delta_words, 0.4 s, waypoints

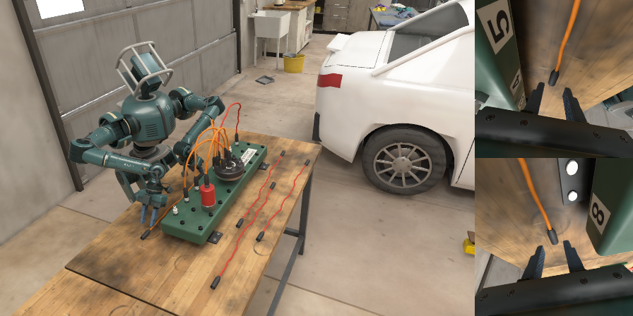R -380 931 1029, -22 85 -48, 91 0 -42, 36. L -219 929 1396, 20 85 49, -92 -1 39, 36. Base. Camera 990, -1 53 85, 100 2 0

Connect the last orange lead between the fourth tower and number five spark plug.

R left 9 down 44 near 18 tipaway 2 ccw 1 tipright 1 L right 9 down 46 away 18 tipnear 1 cw 1 tipleft 1 B500500500
